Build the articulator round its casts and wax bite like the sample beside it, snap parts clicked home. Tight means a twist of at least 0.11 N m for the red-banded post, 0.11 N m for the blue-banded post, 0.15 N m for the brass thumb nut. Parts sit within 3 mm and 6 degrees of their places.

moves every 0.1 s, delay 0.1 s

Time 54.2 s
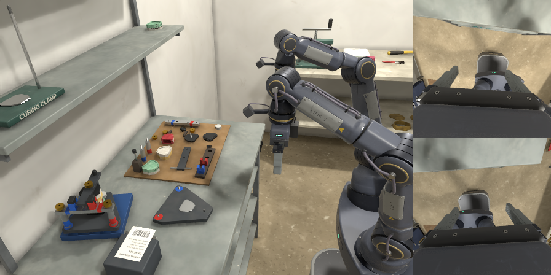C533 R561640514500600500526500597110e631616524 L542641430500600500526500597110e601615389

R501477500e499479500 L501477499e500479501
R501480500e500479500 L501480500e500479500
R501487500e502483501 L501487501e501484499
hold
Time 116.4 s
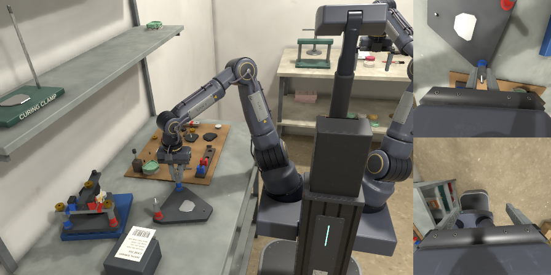C533 R658631559500600500597500474110e669605489 L460689472500600500403500523019e523605512

L500501499500554500500
L500501499500540500500
L500501499500526500500
L500501499500520500500
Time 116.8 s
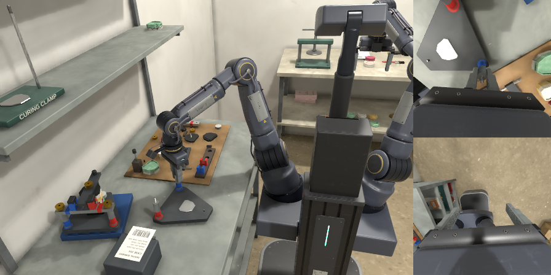C533 R658631559500600500597500474110e669605489 L461689472500600500444500583019e522605512

L500501499500519500500
L500501499500519500500
L500501499500521500500
L500501500500534500500
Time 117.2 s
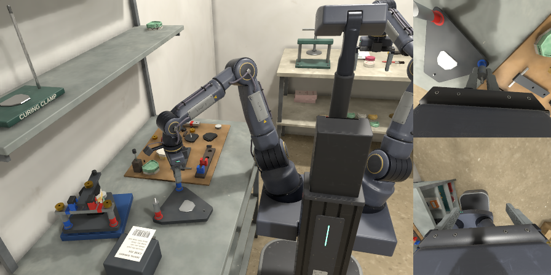C533 R658631559500600500597500474110e669605489 L461689472500600500469500595019e523605512

L500501500500548500500
L500501499500554500500
L500501499500556500500e498501503
L500501500500557500500
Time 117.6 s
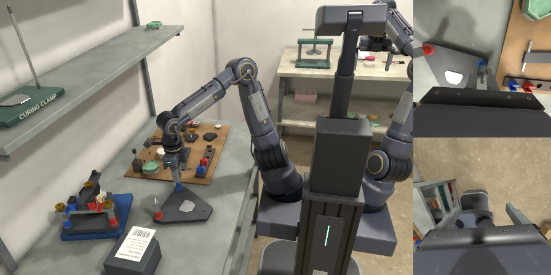C533 R658631559500600500597500474110e669605489 L461689472500600500530500595019e523605512

L500501500500553500500
L500501500500541500500
L500501500500527500500
L500501500500521500500
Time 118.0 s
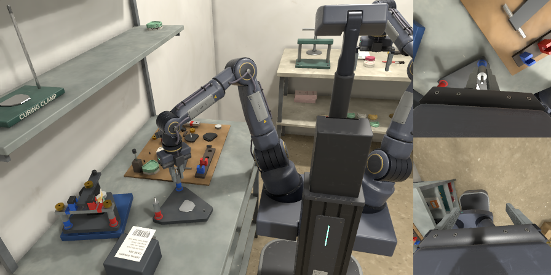C533 R658631559500600500597500474110e669605489 L461689472500600500586500551019e522605512

L500501500500520500500
L500501500500519500500
L500501500500521500500
L500501500500534500500
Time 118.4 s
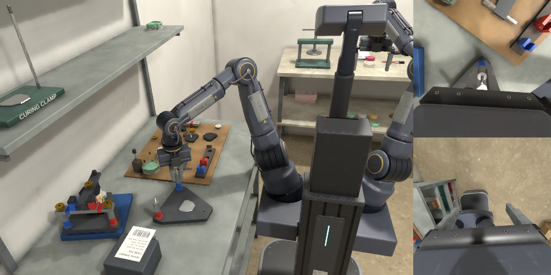C533 R658631559500600500597500474110e669605489 L460689472500600500597500524019e523605512

L500501500500548500500e499501503
L500501500500554500500
L501501500500552500500
L501501500500533500500
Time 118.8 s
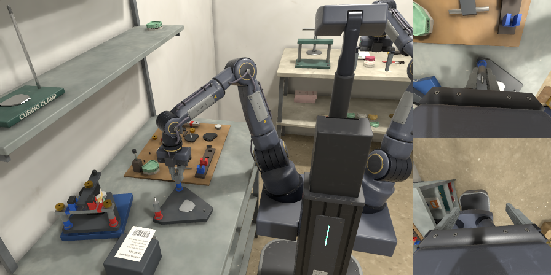C533 R658631559500600500597500474110e669605489 L460689472500600500593500462019e522605512

L501501500500513500500
hold
hold
L500499499
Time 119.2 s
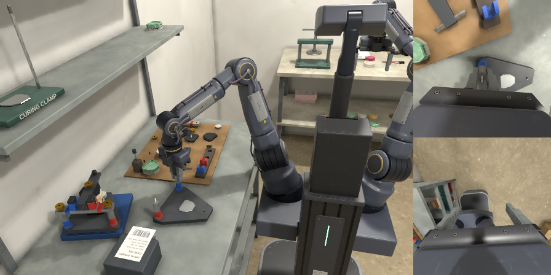C533 R658631559500600500597500474110e669605489 L460689472500600500578500437019e523605512

hold
hold
hold
L500500500500500500510
L500500500500500500507
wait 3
L501499499
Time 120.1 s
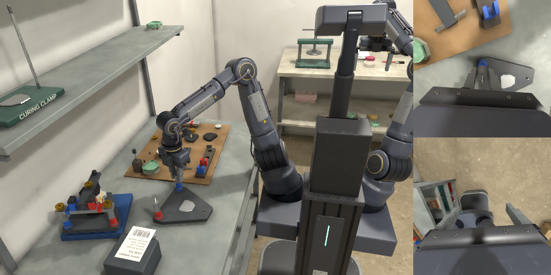C533 R658631559500600500597500474110e669605489 L460689472500600500578500437026e523605512

L501499499500498500500
L501500499500481500500
L501501499500458500500
L500500499500444500500
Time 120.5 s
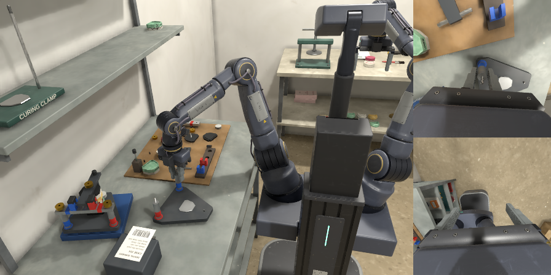C533 R658631559500600500597500474110e669605489 L461690472500600500589500454026e522605512

L500499499500442500500
L500499499500441500500
L501499499500442500500
L501499500500441500500
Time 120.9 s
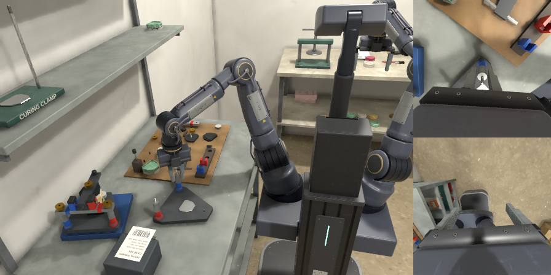C533 R658631559500600500597500474110e669605489 L460690472500600500593500538026e521606514

L500500500500441500500e497503506
L500500499500442500500
L500499499500442500500
L501499499500441500500
